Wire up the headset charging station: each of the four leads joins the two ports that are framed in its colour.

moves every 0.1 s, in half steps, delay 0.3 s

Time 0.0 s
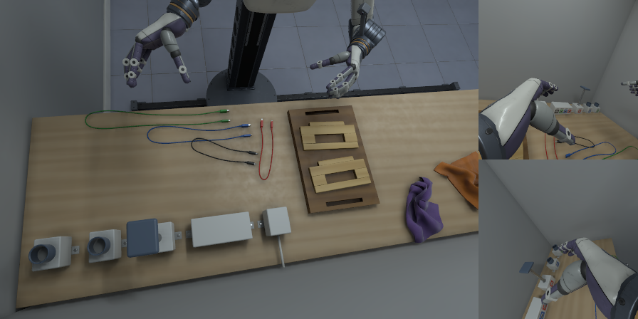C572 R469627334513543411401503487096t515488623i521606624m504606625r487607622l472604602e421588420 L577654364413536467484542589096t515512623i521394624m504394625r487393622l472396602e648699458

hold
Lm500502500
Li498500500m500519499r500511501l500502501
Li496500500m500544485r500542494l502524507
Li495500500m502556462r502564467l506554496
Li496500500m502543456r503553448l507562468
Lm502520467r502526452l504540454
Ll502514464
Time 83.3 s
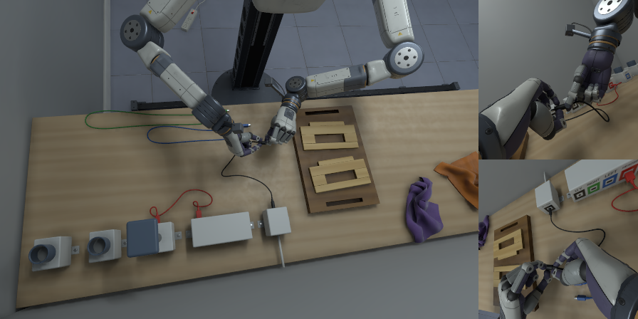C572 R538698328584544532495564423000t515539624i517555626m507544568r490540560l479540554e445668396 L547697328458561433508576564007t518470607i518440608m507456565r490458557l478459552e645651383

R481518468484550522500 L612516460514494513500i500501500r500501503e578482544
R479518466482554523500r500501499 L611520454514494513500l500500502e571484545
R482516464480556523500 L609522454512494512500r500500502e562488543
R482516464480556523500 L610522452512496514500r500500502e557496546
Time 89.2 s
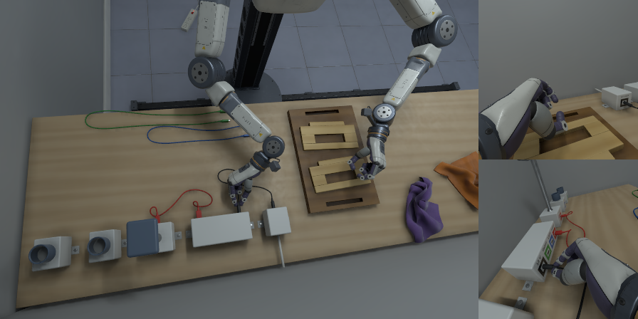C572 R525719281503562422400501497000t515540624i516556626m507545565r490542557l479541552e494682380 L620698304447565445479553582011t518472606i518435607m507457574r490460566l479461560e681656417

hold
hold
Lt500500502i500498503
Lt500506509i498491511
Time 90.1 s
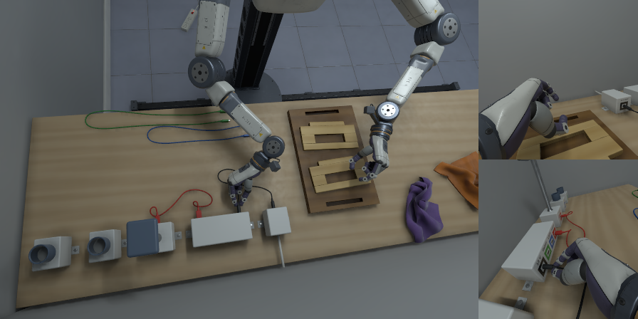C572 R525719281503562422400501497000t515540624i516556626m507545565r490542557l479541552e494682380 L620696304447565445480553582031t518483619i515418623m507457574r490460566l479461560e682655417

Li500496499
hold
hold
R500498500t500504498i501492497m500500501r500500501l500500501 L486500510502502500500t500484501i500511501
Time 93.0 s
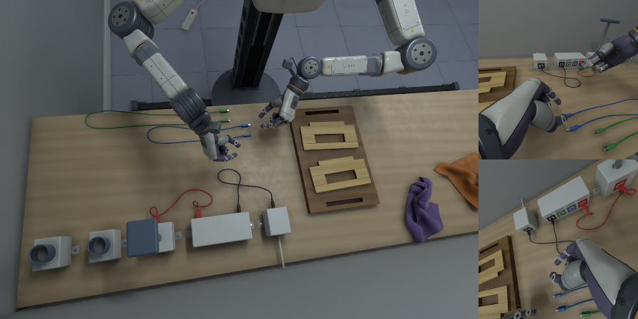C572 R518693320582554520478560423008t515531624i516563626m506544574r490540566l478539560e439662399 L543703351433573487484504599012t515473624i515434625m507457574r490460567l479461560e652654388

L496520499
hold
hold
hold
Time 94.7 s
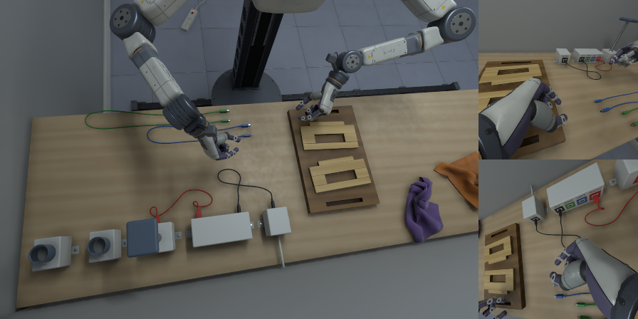C572 R519692323581549532491565424008t515531624i516563626m506544574r490540566l478539560e440662398 L585701361433573489483500599012t515473624i515434625m507457574r490460567l479461560e689639422

L561484509
L530494503
hold
hold
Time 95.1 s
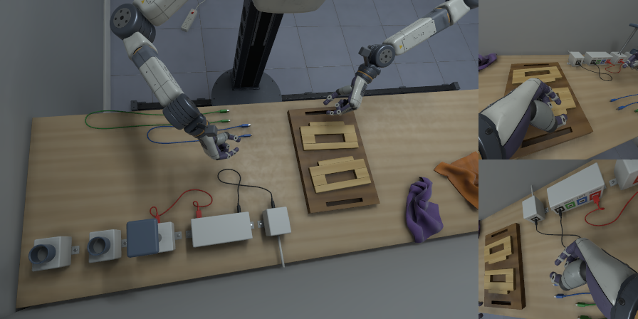C572 R519692323581549532491565424008t515531624i516563626m506544574r490540566l478539560e440662398 L605696365433573488483500599012t515473624i515434625m507457574r490460567l479461560e696632438

hold
B500499500
B500493500
B500482500
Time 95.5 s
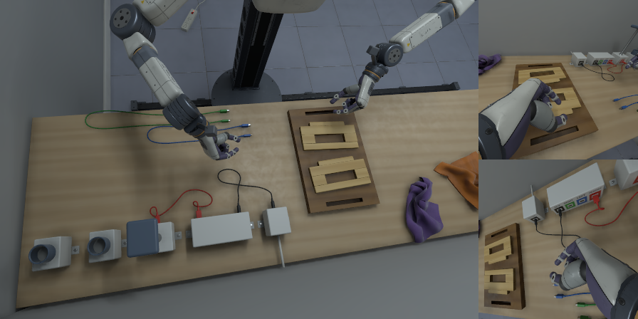C572 R519692323581549532491565424008t515531624i516563626m506544574r490540566l478539560e440662398 L608696365433573489483499599012t515473624i515434625m507457574r490460567l479461560e697630442

B500469500
B500456500
B500446500
B500438500
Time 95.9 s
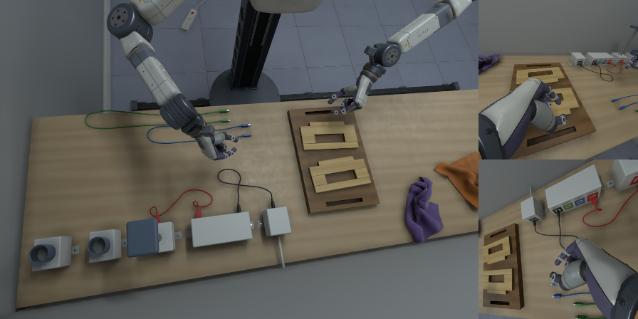C572 R516692322581549532491565424008t515531624i516563626m506544574r490540566l478539560e437662398 L605696365432573489483499599012t515473624i515434625m507457574r490460567l479461560e694630441

B500434500
B500432500
B500433500
B500438500
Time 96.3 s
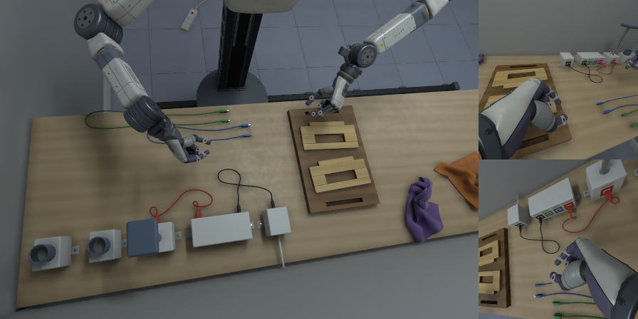C572 R493692319581549532491565424008t515531624i516563626m506544574r490540566l478539560e417662395 L582696361433573489483499599012t515473624i515434625m507457574r490460567l479461560e674630439

B501444500
B501452500
B500463500
B499476500
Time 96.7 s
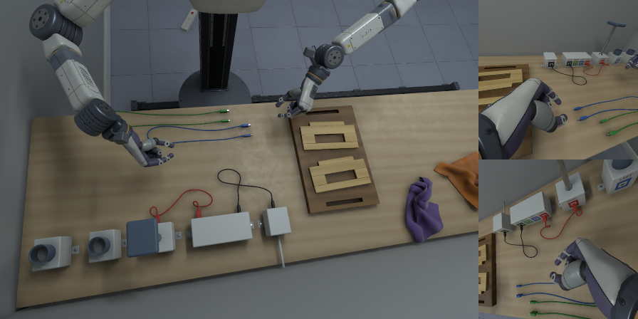C572 R463692315581548532491565424008t515531624i516563626m506544574r490540566l478539560e384662390 L552695357433573489483500599012t515473624i515434625m507457574r490460567l479461560e641630434

B500490500
hold
hold
hold
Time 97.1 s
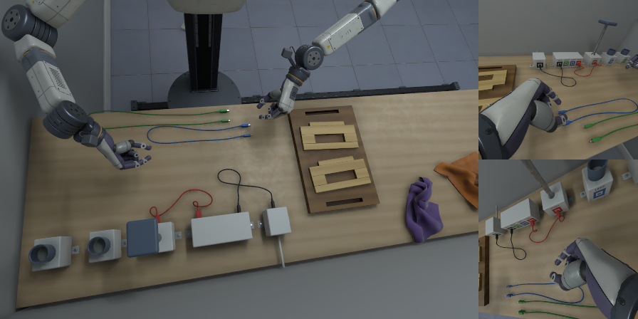C572 R451692313582548532491565424008t515531624i516563626m506544574r490540566l478539560e373662389 L541695356433573489483500599012t515473624i515434625m507457574r490460567l479461560e630630432

hold
hold
hold
hold
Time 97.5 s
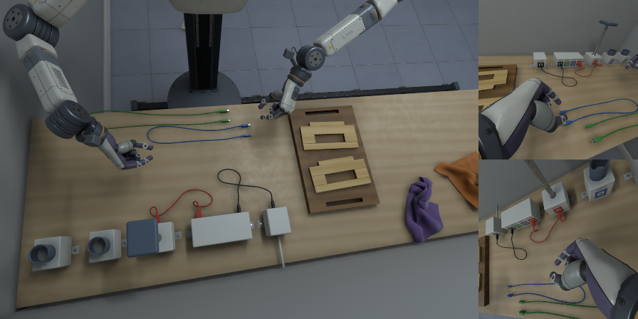C572 R453692313581549532491565424008t515531624i516563626m506544574r490540566l478539560e374662389 L542696355432573489483499599012t515473624i515434625m507457574r490460567l479461560e631630432

L502520502500498500500
L501542504500496500500
L503572509500494500500
L505584507498492500500
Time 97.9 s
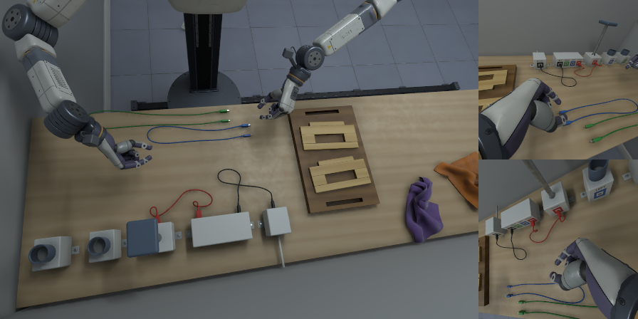C572 R453692313581549532491565424008t515531624i516563626m506544574r490540566l478539560e373662389 L542696355433573489483499599012t515473624i515434625m507457574r490460567l479461560e631630432

L505574507498492500500
L503550505
L502524502
hold
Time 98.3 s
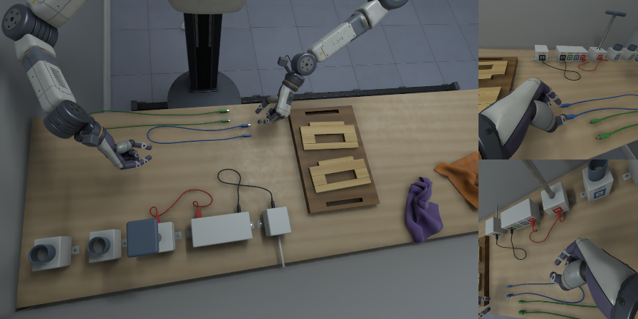C572 R453692313581549532491565424008t515531624i516563626m506544574r490540566l478539560e373662389 L543710357433573485479500598012t515473624i515434625m507457574r490460567l479461560e629640431

hold
hold
L485486495
L465472492500504500500e493492468
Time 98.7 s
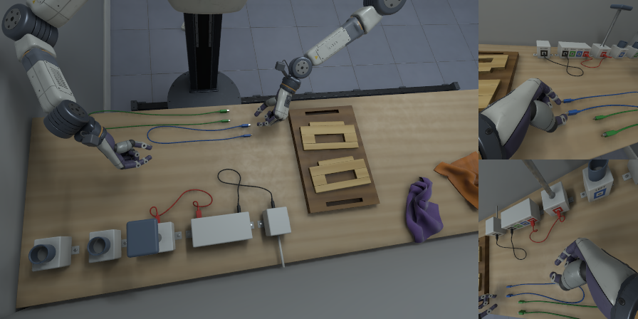C572 R453692313581549532491565424008t515531624i516563626m506544574r490540566l478539560e373662389 L543713357434573484478500597012t515473624i515434625m507457574r490460567l479461560e629642431

L435452487500506500500e487486443
R500500500500498502500 L420440482502508500500
L410434480502510500500
L418438482500510500500
L435452487
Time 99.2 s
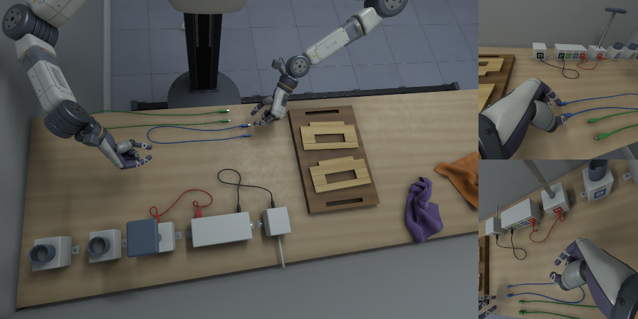C572 R453692313581549532491565424008t515531624i516563626m506544574r490540566l478539560e373662389 L537709356433573485479501598012t515473624i515434625m507457574r490460567l479461560e628641426

L459466493500504500500
L480484497
hold
hold
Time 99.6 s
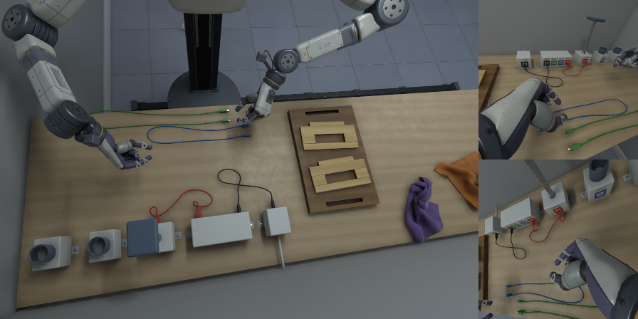C572 R453692313581549532491564424008t515531624i516563626m506544574r490540566l478539560e374662388 L522697353432573490485500599012t515473624i515434625m507457574r490460567l479461560e623638413

hold
hold
B500505500
B500517500
B500533500
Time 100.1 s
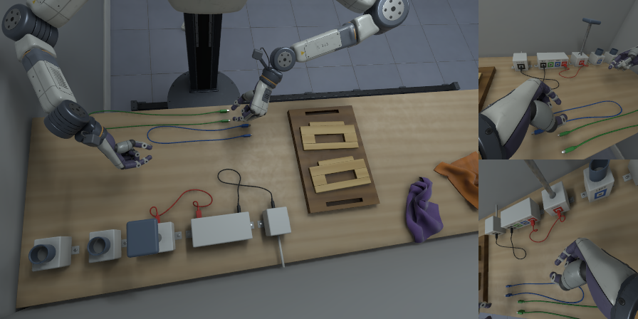C572 R453692313581549532491564424008t515531624i516563626m506544574r490540566l478539560e374662388 L519695352432573490486500599012t515473624i515434625m507457574r490460567l479461560e622637410

B500546500
B500552500
R506498501 B499549500
B499537500
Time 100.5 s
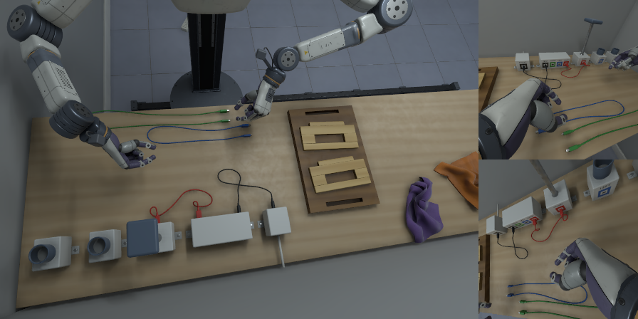C572 R460693314581549532491565424008t515531624i516563626m506544574r490540566l478539560e384662390 L526695353433573491486500599012t515473624i515434625m507457574r490460567l479461560e633638412

B500519500
hold
hold
hold
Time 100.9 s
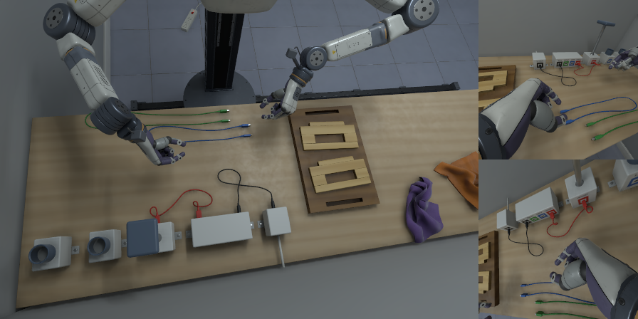C572 R479692317580550532491564424008t515531624i516563626m506544574r490540566l478539560e399662392 L545696356432573490486500599012t515473624i515434625m507457574r490460567l479461560e647638414

hold
hold
hold
hold
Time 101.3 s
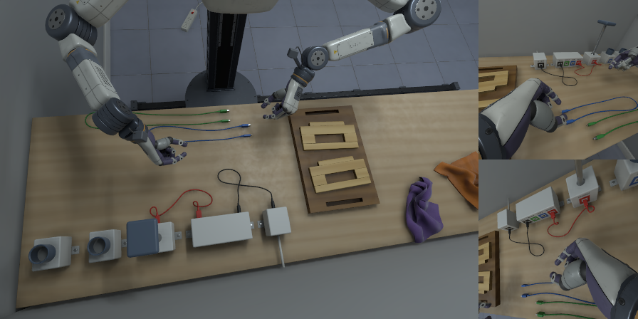C572 R478692317581549532491564424008t515531624i516563626m506544574r490540566l478539560e400662392 L545695356433573491486500599012t515473624i515434625m507457574r490460567l479461560e648638414

hold
hold
hold
L500520500
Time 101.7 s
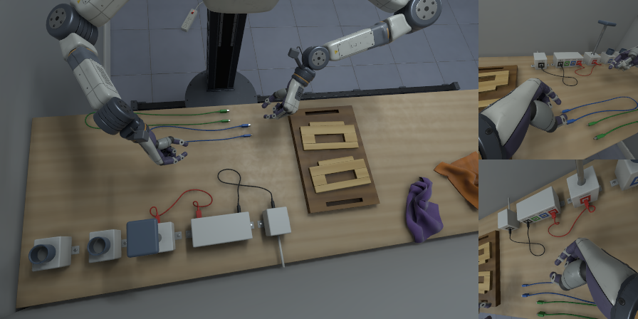C572 R479692317581549532491564424008t515531624i516563626m506544574r490540566l478539560e400662392 L545696356432573490486500599012t515473624i515434625m507457574r490460567l479461560e648638414

L500544500
L498572502
L500582500e489552502
L498572502e490544500
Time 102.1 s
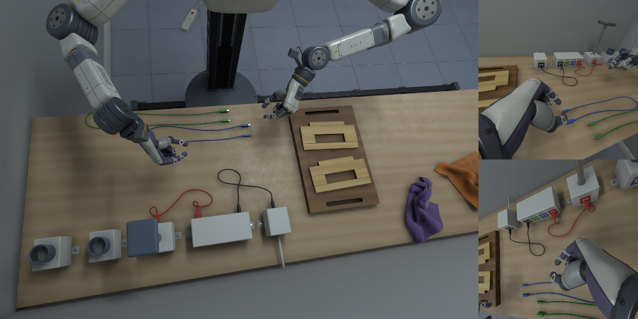C572 R479692317581549532491564424008t515531624i516563626m506544574r490540566l478539560e400662392 L546696356432573490486500599012t515473624i515434625m507457574r490460567l479461560e648638414

L500550500e492528499
L498524502
L500510500
hold
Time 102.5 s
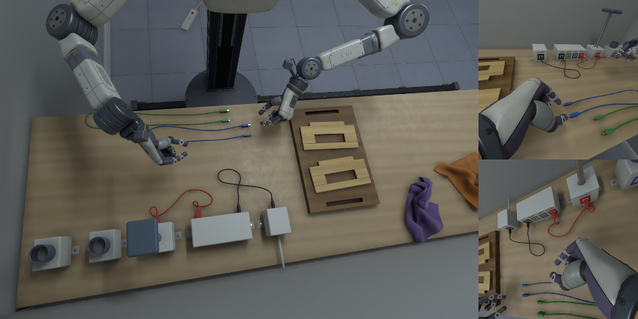C572 R479692317581549532491564424008t515531624i516563626m506544574r490540566l478539560e400662392 L545710356432573491486500599012t515473624i515434625m507457574r490460567l479461560e646647414

hold
L486506498
L472516495498502500500
L458526495
L456532495
